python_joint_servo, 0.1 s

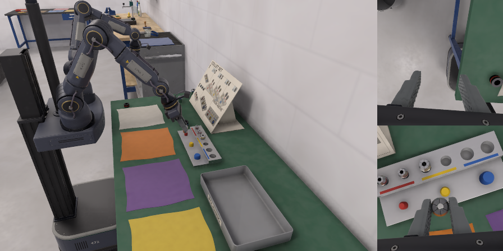R joints -2 30 -25 101 -13 18 6, 546 -369 972, 44 -12 -89, -26 -97 0, 25. L joints 29 17 21 101 -29 67 3, 411 337 1037, -7 0 -100, -3 -100 0, 54. Torso joints 562. Base. Camera 264 -1370 1596, 25 82 -51, 96 -29 0
right.servo_j([-0.042, 0.524, -0.435, 1.758, -0.231, 0.323, 0.099])
right.gripper.move(0.025)
left.servo_j([0.512, 0.298, 0.373, 1.755, -0.504, 1.177, 0.044])
left.gripper.move(0.054)
torso.move(0.562)
base.move(0.000, 0.000, 0.000)

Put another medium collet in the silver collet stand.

right.servo_j([-0.001, 0.548, -0.405, 1.706, -0.218, 0.341, 0.074])
right.gripper.move(0.000)
left.servo_j([0.463, 0.380, 0.376, 1.700, -0.541, 1.069, 0.100])
left.gripper.move(0.055)
